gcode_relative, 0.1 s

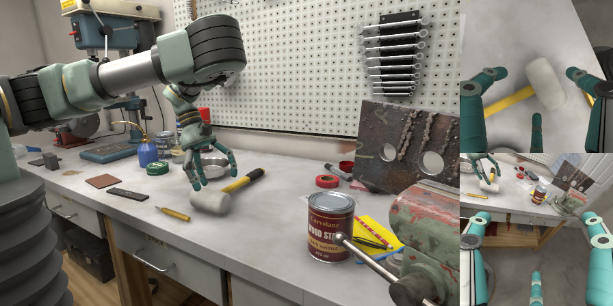R 373 7 261, 29 85 -44, 92 -38 -13, 142, tips 0 -82 147, 71 41 147, -71 41 147. L 225 499 81, 40 -6 -91, 5 -99 9, 104, tips 0 58 147, 50 -29 147, -56 -31 146. Camera 687 -11 349, -59 76 -28, 80 60 -6

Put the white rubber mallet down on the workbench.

T2 G91 G1 X-1.0 Y-0.6 Z-4.9 A-0.3 B2.1 C-0.4 S100.6
